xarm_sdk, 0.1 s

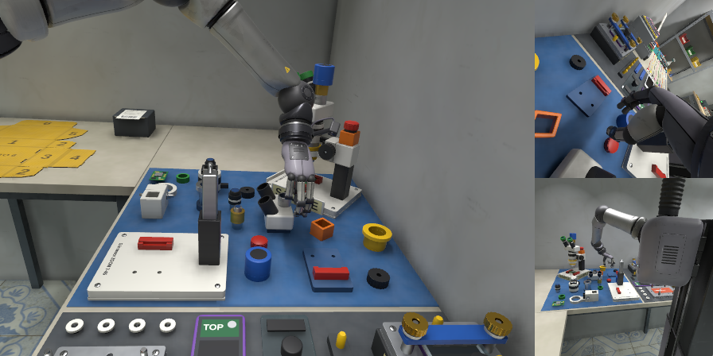R 306 -544 102, -1 2 -100, -95 -31 0, 33, tips 12 16 104, 20 62 105, 5 62 105, -9 34 55. Base. Camera -267 -604 413, 89 19 -42, 24 -97 7
arm.set_servo_cartesian([305.7, -544.5, 102.2, 179.9, 1.0, -72.0])
arm.set_gripper_position(353)
arm.move_thumb(12.3, 16.4, 104.2)
arm.move_index(20.0, 62.4, 105.4)
arm.move_middle(5.4, 62.5, 105.1)
arm.move_ring(-8.5, 33.9, 55.1)
base.move(0.0, 0.0, 0.0)

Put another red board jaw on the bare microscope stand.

arm.set_servo_cartesian([258.0, -601.8, 73.0, 180.0, 0.5, -71.8])
arm.move_thumb(12.1, 16.5, 104.2)
arm.move_index(20.0, 61.7, 105.4)
arm.move_middle(5.4, 63.0, 105.3)
arm.move_ring(-8.5, 34.0, 54.9)
base.move(0.0, 0.2, 0.0)
